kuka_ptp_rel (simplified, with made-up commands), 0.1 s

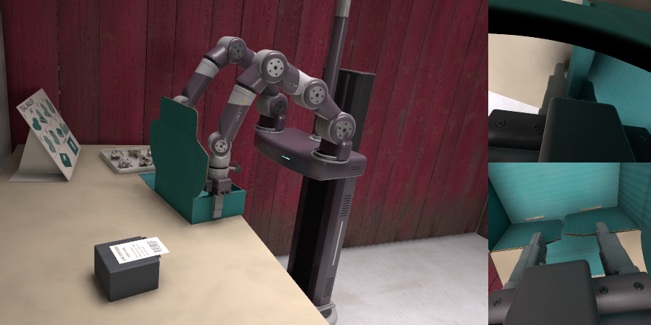R joints -6 30 26 91 0 33 -91, 472 -148 90, 2 0 -100, 99 11 2, 66. L joints -10 49 4 106 -9 22 24, 451 131 28, 0 6 -100, 9 -99 -6, 15. Torso joints 676. Base. Camera 973 1092 551, -51 -81 -30, -86 50 11

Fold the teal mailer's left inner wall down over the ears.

R: GRIP(65.9)
L: PTP_REL {A1 0.11, A2 0.25, A3 0.08, A4 -0.11, A5 0.32, A6 -0.32, A7 -0.38}
L: GRIP(7.3)
